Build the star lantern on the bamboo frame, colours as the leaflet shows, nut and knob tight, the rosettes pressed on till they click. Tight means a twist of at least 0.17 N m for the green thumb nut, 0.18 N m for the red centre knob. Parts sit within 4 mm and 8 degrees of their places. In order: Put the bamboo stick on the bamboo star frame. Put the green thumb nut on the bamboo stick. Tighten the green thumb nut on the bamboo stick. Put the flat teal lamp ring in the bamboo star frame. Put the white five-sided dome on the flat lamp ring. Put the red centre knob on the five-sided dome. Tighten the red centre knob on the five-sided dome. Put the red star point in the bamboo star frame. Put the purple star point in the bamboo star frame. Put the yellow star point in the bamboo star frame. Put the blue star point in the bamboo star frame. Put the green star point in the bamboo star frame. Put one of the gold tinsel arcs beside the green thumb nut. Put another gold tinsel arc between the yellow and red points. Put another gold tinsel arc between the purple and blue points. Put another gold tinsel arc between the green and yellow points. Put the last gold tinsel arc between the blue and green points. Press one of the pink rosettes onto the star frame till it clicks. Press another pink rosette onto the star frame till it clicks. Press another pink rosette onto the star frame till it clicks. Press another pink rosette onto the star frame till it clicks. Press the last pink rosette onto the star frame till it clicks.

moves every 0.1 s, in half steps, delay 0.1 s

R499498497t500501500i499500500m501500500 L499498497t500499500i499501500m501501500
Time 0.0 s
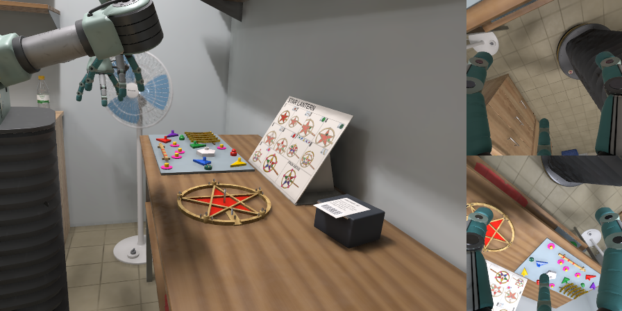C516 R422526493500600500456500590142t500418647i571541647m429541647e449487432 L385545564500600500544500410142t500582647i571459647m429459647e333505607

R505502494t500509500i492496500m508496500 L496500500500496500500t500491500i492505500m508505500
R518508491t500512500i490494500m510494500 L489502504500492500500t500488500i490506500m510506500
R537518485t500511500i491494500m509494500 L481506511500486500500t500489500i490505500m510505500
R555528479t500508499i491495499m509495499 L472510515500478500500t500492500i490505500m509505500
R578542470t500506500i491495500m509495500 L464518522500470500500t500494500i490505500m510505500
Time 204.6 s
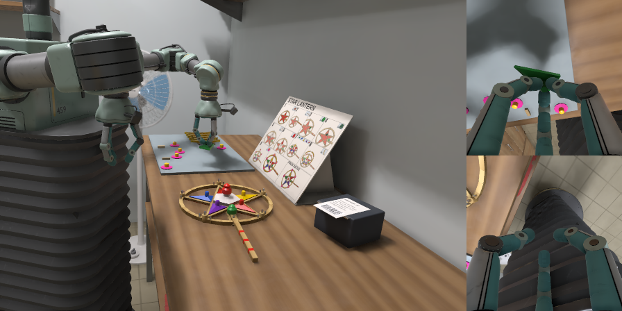C516 R431565459500600500404500471031t500476647i520512646m479512646e450504392 L481576556500600501556501417007t500511646i509494645m489494645e439507614

L535498359498456499500e608484397
L535498359498456499500
L535498359498456499500
L535496359498456499500
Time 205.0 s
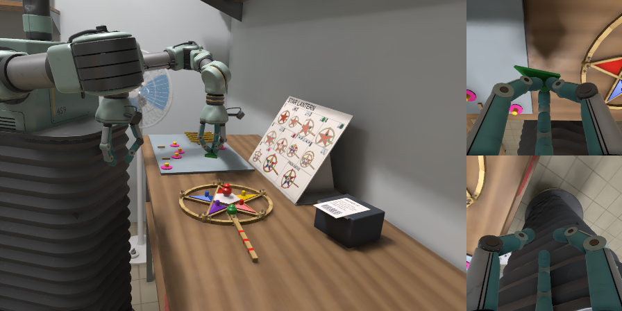C516 R431565459500600500404500471031t500476647i520512646m479512646e450504392 L487576532500600501575501434007t500511646i509494645m489494645e458504597

L534498361498456499500
L535508363498456499500
L534522369498458499500
L526544395498466499500
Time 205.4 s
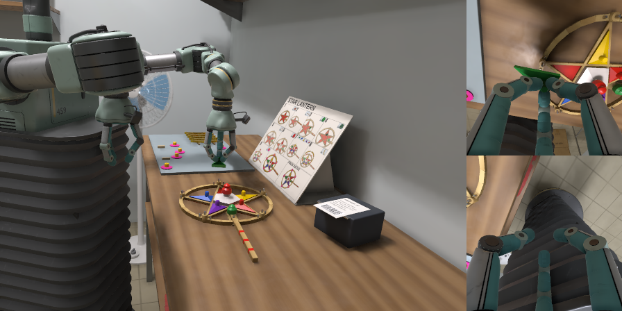C516 R431565459500600500404500471031t500476647i520512646m479512646e450504392 L494577508500600500590501456007t500511646i509494645m489494645e471504577

L518558424499476497500
L507560459
L503548481501494498500
L500528496
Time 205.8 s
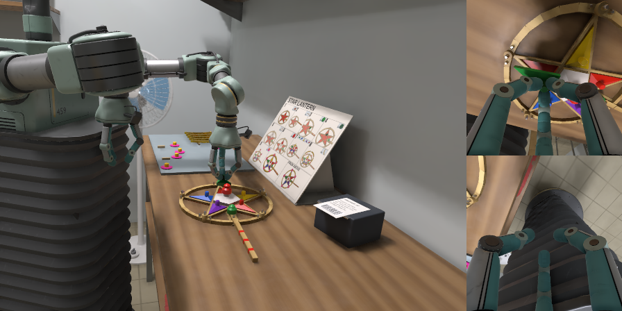C516 R431565459500600500404500471031t500476647i520512646m479512646e450504392 L497586496500600500595500468007t500511646i509494645m489494645e477511562

L498512499m510508493
L498502499498500499500
L497498501
hold
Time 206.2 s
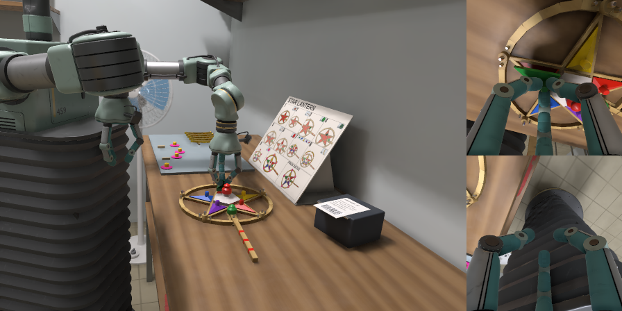C516 R431565459500600500404500471031t500476647i520512646m479512646e450504392 L497589495500600500595500469007t500511646i509494645m489494645e478514561

hold
L498502499
L498506499
L498510499500498500500
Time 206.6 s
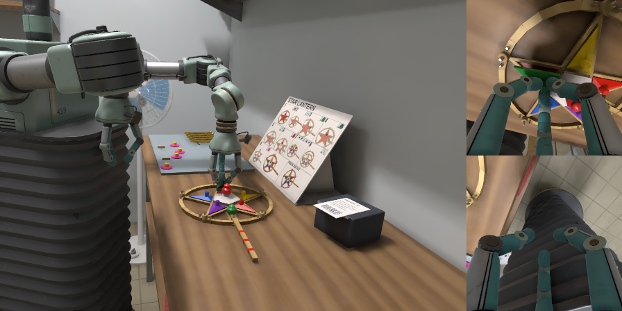C516 R431565459500600500404500471031t500476647i520512646m479512646e450504392 L497589495500600500595500469007t500511646i509494645m489494645e478514562

L500510500
L499510502
L497508501
L497508501
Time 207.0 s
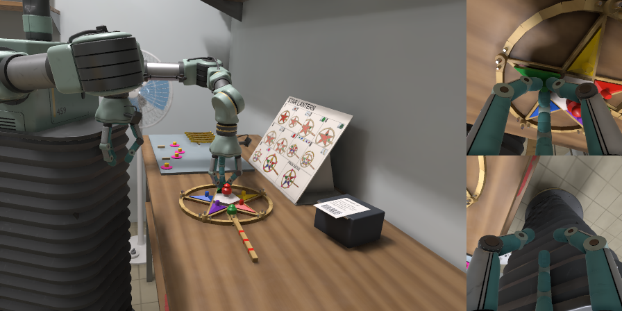C516 R431565459500600500404500471031t500476647i520512646m479512646e450504392 L497592496500600500595500470007t500511646i509494645m489494645e478515561

L498508499
L498510499
L498510499
hold
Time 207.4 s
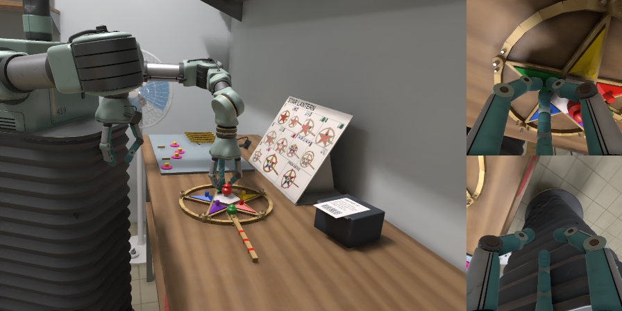C516 R431565459500600500404500471031t500476647i520512646m479512646e450504392 L497594496500600500595500470007t500511646i510494645m489494645e478517561

hold
L498498499
Lt499491495i492505496
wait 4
L497498501t499494497i494504498m508506496
L497496501500502500500t500498499i498501499m502502499
Lt500501500i501499500m499500500
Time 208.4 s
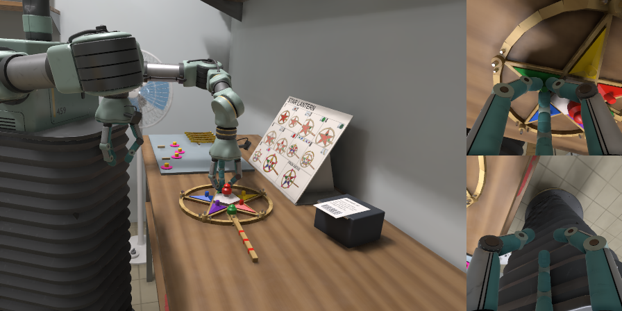C516 R431565459500600500404500471031t500476647i520512646m479512646e450504392 L497594495500600500595500470007t500511646i509494645m489494645e478517561

L498494499500500500500t500502500i502499500m498499500
L498484499t500503500i503498500m497498500
L496468503t500505500i504498500m496498500
L495450515500502500500t500509500i508496500m493496500
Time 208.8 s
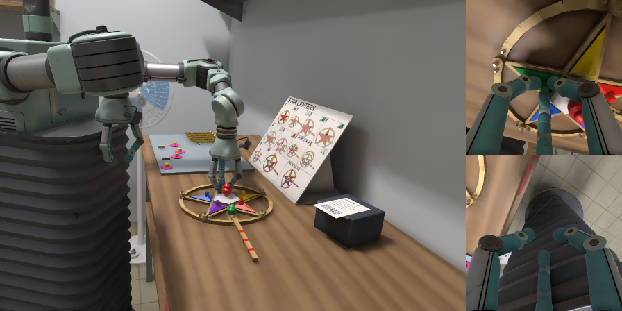C516 R431565459500600500404500471031t500476647i520512646m479512646e450504392 L497593496500600500595500469012t500514646i511493645m487493646e478517561

L492436534500506500500i507496501m494496501
L488436568500512500500t500505500i506497501
L483446601500518500500i503498501
L479466626500522500500
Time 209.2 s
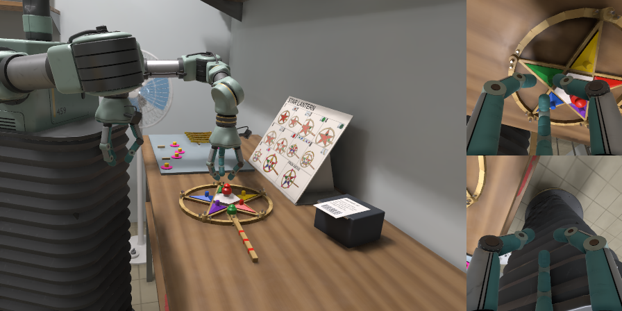C516 R431565459500600500404500471031t500476647i520512646m479512646e450504392 L497584500500600500594500467029t500523646i519489646m480489646e476511566

L477480639500524500500
L477492639502524501500
L477496639502524501500
L478498637502524501500m499500500
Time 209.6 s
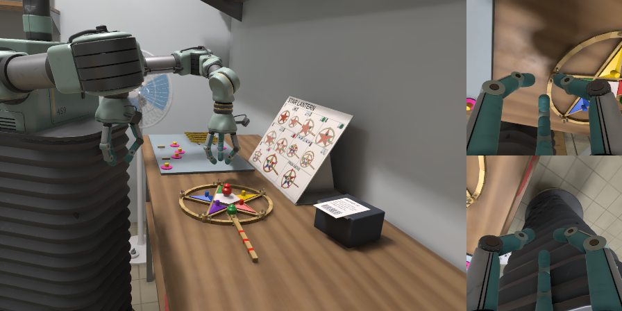C516 R431565459500600500404500471031t500476647i520512646m479512646e450504392 L494580523500600499589499455030t500523646i520488646m480488646e466507587

L477496639500524500500
L476496638500524500500i501500500
L476496638502524501500
L477498639503526499500
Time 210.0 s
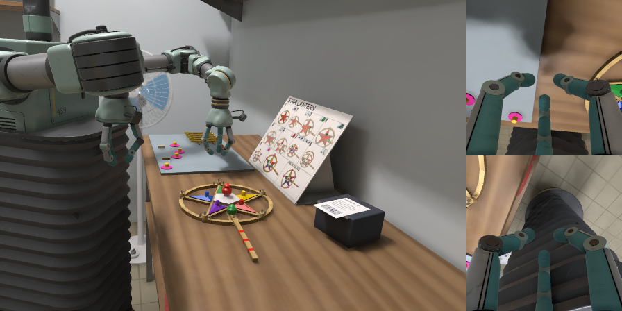C516 R431565459500600500404500471031t500476647i520512646m479512646e450504392 L490580546500600499582499442031t500523646i520488646m479488647e451508604

L478498637503526499500
L478498637503524499500
L478496637502524501500
L477496639502524501500
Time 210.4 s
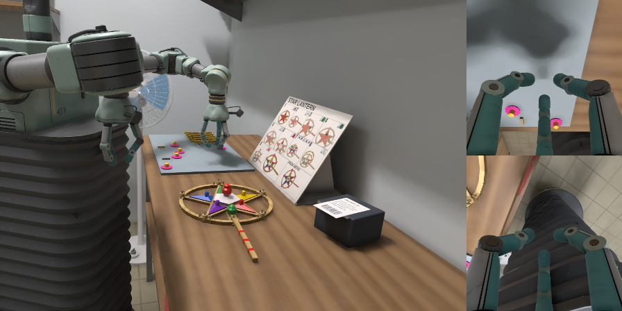C516 R431565459500600500404500471031t500476647i520512646m479512646e449504392 L487580570500600500572500431031t500523646i521488646m479488647e435511617

L477496639500526500500
L476498638500526500500
L476498636500526500500
L478496637503524499500
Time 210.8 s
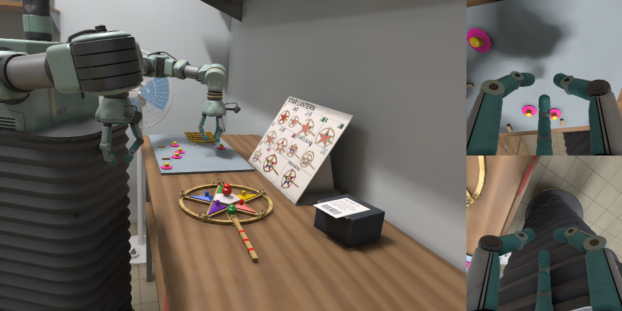C516 R431565459500600500404500471031t500476647i520512646m479512646e449504392 L483580594500600499562499421031t500523646i521488646m479488647e420516624

L478496637503524499500
L477498639503524499500
L477502634502524501500
L478512619502522501500e486512502
